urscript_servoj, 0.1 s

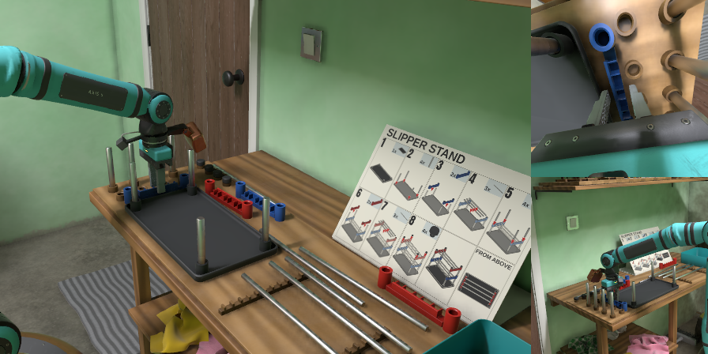R joints -36 -5 118 0 67 15, 483 301 38, 0 0 -100, -35 94 0, 35. Base. Camera 428 -1048 671, 23 88 -41, 97 -25 2
servoj([-0.6205, -0.0862, 2.0585, -0.0049, 1.1690, 0.2651])
rq_move(174)
set_base([0.000, 0.000, 0.0000])

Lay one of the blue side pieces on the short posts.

servoj([-0.6204, -0.0795, 2.0756, -0.0052, 1.1432, 0.2652])
